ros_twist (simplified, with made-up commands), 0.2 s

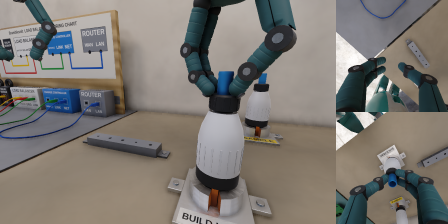R 376 -41 1008, 0 0 -100, 65 76 0, 14, tips 0 -14 144, 12 15 145, -12 17 145. L 450 299 1060, -1 -1 -100, 54 -84 1, 26, tips 0 22 145, 12 -21 147, -12 -21 147. Base. Head 6 14. Camera 196 9 1019, 96 9 -25, 10 -100 0

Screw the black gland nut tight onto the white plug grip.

right_twist: {linear: {x: -0.002, y: 0.004, z: 0.004}, angular: {x: 0.00, y: -0.04, z: -2.10}}
right_gripper: {position: 0.000}
right_thumb: {thumb_x: 0.000, thumb_y: 0.000, thumb_z: 0.000}
right_index: {index_x: 0.000, index_y: 0.000, index_z: 0.000}
right_middle: {middle_x: 0.000, middle_y: 0.000, middle_z: 0.000}
left_twist: {linear: {x: 0.000, y: 0.000, z: 0.000}, angular: {x: 0.00, y: 0.00, z: 0.00}}
left_gripper: {position: 0.026}
left_thumb: {thumb_x: 0.000, thumb_y: 0.000, thumb_z: 0.000}
left_index: {index_x: 0.000, index_y: 0.000, index_z: 0.000}
left_middle: {middle_x: 0.000, middle_y: 0.000, middle_z: 0.000}
cmd_vel: {linear: {x: 0.000, y: 0.000}, angular: {z: 0.00}}
head: {pan: 0.00, tilt: 0.00}
